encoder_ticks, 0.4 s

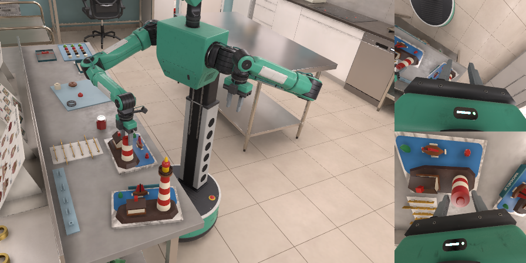R joints 71 12 -86 91 -109 90 -92, 545 45 145, 0 1 -100, 17 98 1, 56. L joints 106 100 -78 135 -71 111 -142, 306 451 410, 0 -2 -100, 1 100 -2, 40. Torso joints 810. Base. Camera 1384 1017 1085, -68 -47 -56, -62 78 10
2851,2188,1072,3080,807,3068,997,56,3252,3187,1161,3580,1242,3307,427,40,810,0,0,2048

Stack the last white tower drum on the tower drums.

2887,2216,1100,3128,846,3107,1015,56,3252,3186,1161,3581,1242,3307,428,40,810,0,0,2048
